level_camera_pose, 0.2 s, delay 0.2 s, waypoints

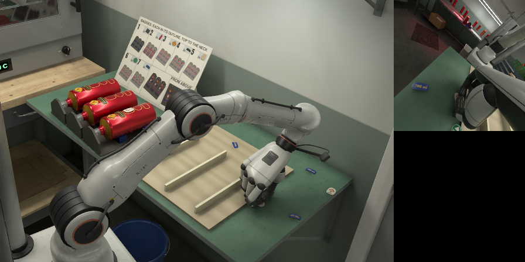R 257 953 1071, -8 99 6, -74 -2 -67, 0, tips 26 56 150, 27 79 151, 9 61 96, -14 57 86, -30 57 77. Base. Camera 949, 4 55 84, 100 -7 0
R564738518492599506426498433000t500500500i500500500m500500500r500500500l500500500 B500500500

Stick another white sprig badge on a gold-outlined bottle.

R563733518492599507427498432004t498492505i498507506m500500507r500500506l500498506
